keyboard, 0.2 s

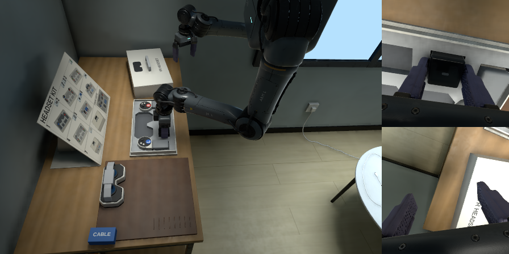R 22 686 1114, 0 100 0, -81 0 -59, 94. L -51 850 754, 0 100 0, 11 0 -99, 52. Base. Camera 882, 6 73 68, 100 -8 0

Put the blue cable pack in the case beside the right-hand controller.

L> r15 s1
